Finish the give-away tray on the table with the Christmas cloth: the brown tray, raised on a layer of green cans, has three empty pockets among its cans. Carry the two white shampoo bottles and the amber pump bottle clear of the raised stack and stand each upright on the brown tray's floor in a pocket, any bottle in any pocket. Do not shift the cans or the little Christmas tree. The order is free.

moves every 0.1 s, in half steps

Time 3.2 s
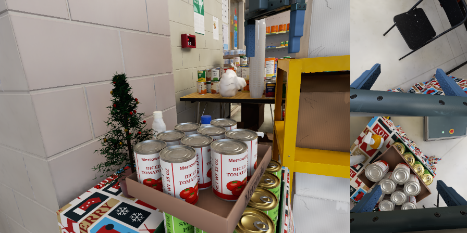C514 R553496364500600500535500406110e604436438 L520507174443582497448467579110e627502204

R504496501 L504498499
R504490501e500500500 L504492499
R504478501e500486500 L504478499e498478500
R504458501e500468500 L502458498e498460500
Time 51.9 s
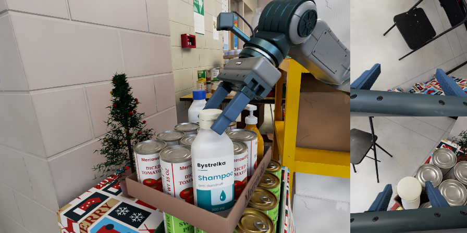C514 R513525335435575490483499599073e622514383 L520507174443582497448467579110e627503205

hold
hold
hold
R502498500
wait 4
R500498502
hold
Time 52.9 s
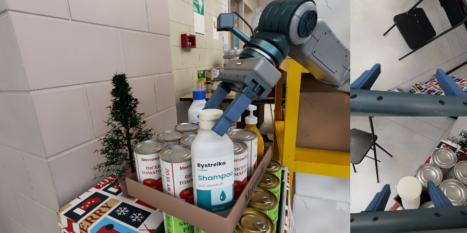C514 R513525335435575490483499599073e622514383 L520507174443582497448467579110e627503205

hold
hold
hold
R514480502
R529458503
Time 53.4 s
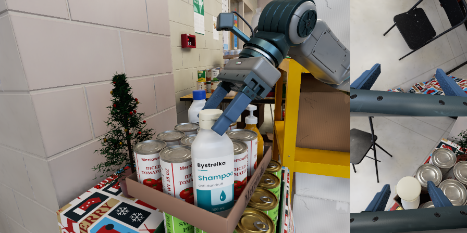C514 R513524335435575490483499599073e622514384 L520507174443582497448467579110e627503205

R548426506
R559402510
R559384510
R552380509
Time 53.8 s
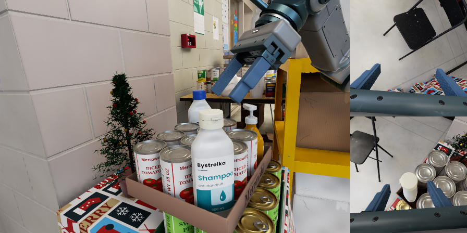C514 R520512336435575490483499599073e621510391 L520507174443582497448467579110e627503205

R539394506
R527414504
R516444501
hold
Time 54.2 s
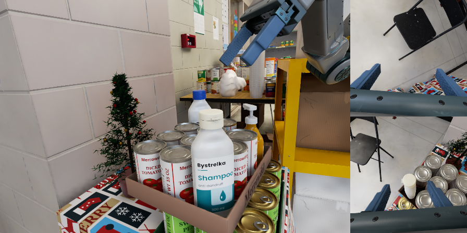C514 R525498337435575490483499599073e614505398 L520507174443582497448467579110e627503205

hold
hold
hold
hold
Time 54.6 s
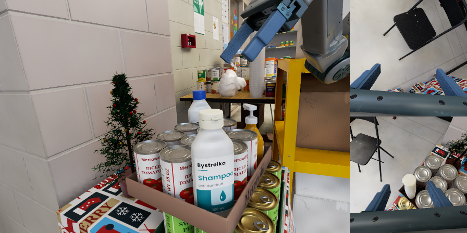C514 R525497337435575489483499599073e613504398 L520507174443582497448467579110e627503205

hold
hold
hold
hold
